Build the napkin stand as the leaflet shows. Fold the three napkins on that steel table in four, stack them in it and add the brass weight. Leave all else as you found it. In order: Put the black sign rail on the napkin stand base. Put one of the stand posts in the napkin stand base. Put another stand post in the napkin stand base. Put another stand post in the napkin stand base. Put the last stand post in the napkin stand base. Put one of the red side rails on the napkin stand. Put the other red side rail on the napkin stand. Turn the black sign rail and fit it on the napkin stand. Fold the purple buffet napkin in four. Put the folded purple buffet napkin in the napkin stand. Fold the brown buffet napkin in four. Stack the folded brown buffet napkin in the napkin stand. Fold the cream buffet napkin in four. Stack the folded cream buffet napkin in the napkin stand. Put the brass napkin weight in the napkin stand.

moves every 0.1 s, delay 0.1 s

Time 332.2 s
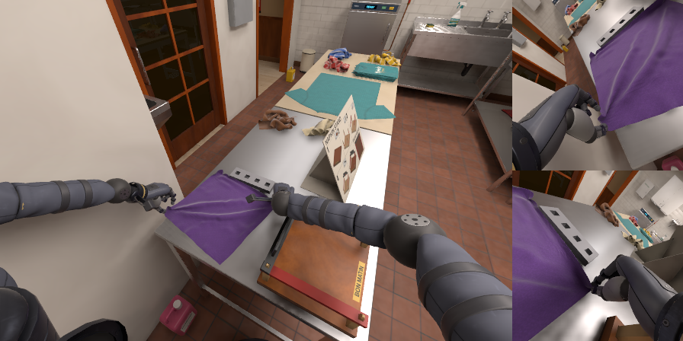C545 R520674376503599517514483598000t513543625i520551626m506545563r490543556l478542551e570594295 L414670369500600500450500414016t515475624i515431625m506456574r490460566l478460560e375570294 E514545

L518481524503501498500e508497514
L522492529504500497500
L524497531505500497500
L524499530505501497500
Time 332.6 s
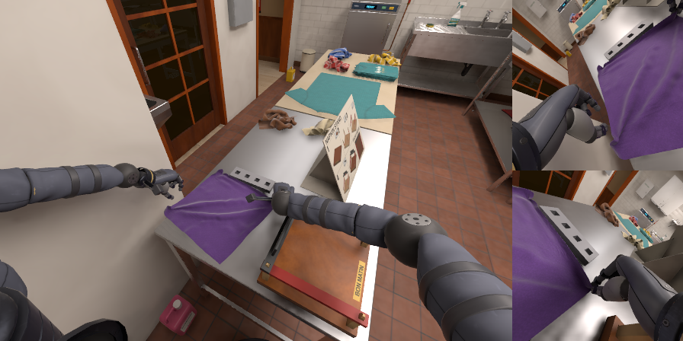C545 R520673376503599517514483598000t513543625i520551626m506545563r490543556l478542551e570594295 L423662381503600505449506414016t515475624i515431625m506456574r490460566l478460560e378569299 E514545

L524499530505501497500
L523499530505500497500
L524499530506500497500
L523499529505500498500
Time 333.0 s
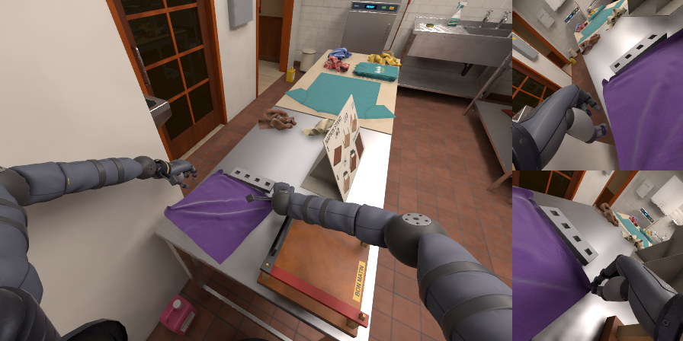C545 R520673376503599517514483598000t513543625i520551626m506545563r490543556l478542551e570594295 L434661394508599512449514415016t515475624i515431625m506456574r490460566l478460560e386574307 E514545

L518499524504500498500
L513499517503500498500
L506500508502500499500
hold
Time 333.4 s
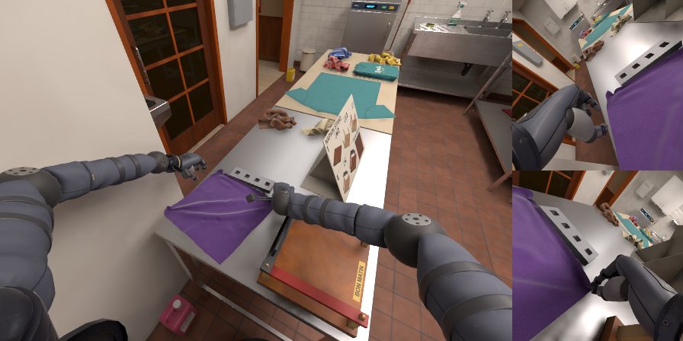C545 R520673376503599517514483598000t513543625i520551626m506545563r490543556l478542551e570594295 L441661403511598517449520416016t515475624i515431625m506456574r490460566l478460560e393580312 E514545

L500500500
hold
hold
L504501504t500497500i500504500
L509502508501499500500t500496500i500505500
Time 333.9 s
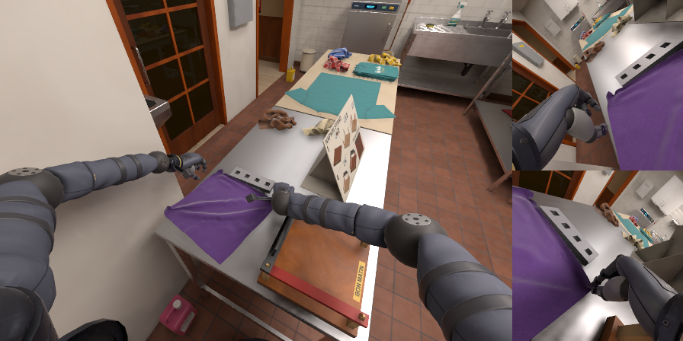C545 R520673376503599517514483598000t513543625i520551626m506545563r490543556l478542551e570594295 L441661404511598518449521416016t515475624i515431625m506456574r490460566l478460560e394580313 E514545

L515504513501498500500
L519505517501498500500t500499500i500503499
L521507518501498499500t500493499i501509498m500500498r500500499l501500499
L520507519502498499500t499500500i500502500m500501500r500500501l501500500
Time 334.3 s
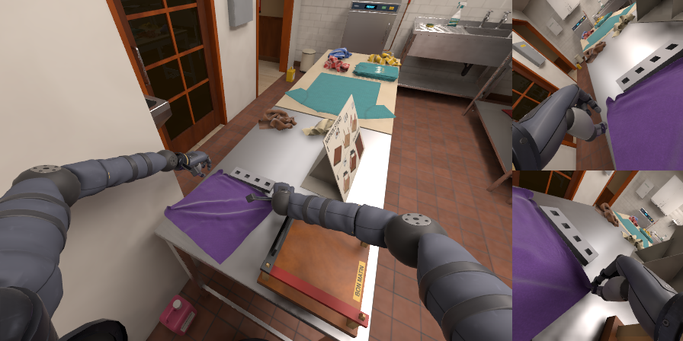C545 R520673376503599517514483598000t513543625i520551626m506545563r490543556l478542551e570594295 L447662409511598519451522416010t515472624i515436625m506456574r490460566l478460560e401583317 E514545

L519507518502498499500t500495499i500506499m500500499r500500499l501500499
L517506516501498500500t500502501i499495501m500500501r500500501l500500501
L513507512
L510507509
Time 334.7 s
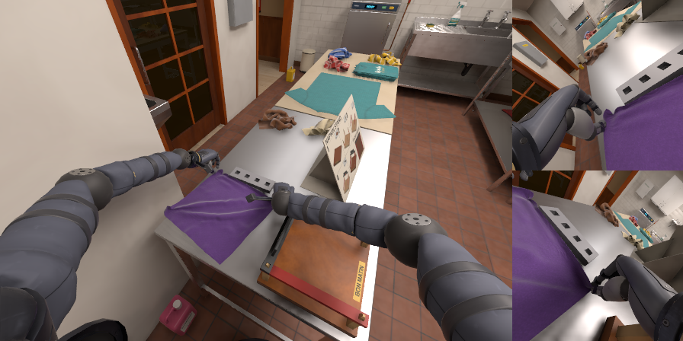C545 R520673376503599517514483598000t513543625i520551626m506545563r490543556l478542551e570594295 L455666416512597521453524415004t515468624i516441625m506456573r490460565l479460559e412589321 E514545

L506508506
L504508505
L502509503
L502508501
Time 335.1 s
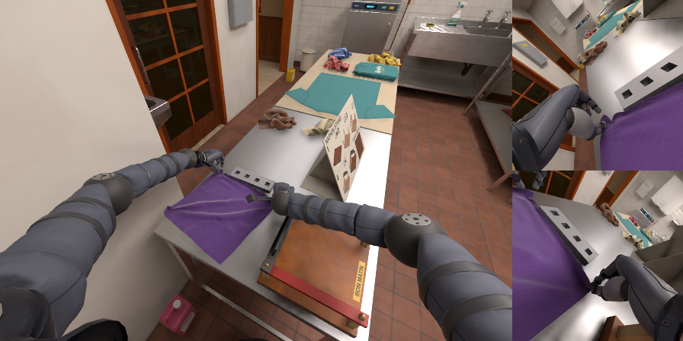C545 R520673376503599517514483598000t513543625i520551626m506545563r490543556l478542551e570594295 L459669420511597521454524415009t515471625i515437625m506456574r490460566l479460560e420594322 E514545

L501507501
L500508500
L500506500
L500505500
